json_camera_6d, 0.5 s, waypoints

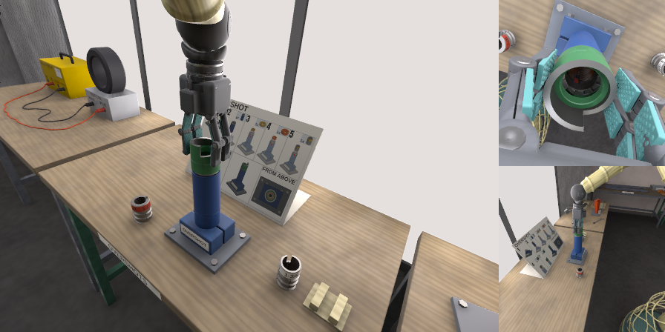R -89 -34 524, -8 84 53, 84 35 -43, 62. Camera 520, 7 -84 -53
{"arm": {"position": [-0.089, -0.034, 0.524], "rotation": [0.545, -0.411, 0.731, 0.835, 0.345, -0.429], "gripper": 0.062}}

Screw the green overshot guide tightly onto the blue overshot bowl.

{"arm": {"position": [-0.089, -0.032, 0.523], "rotation": [0.994, 0.105, -0.030, -0.081, 0.523, -0.848], "gripper": 0.050}}
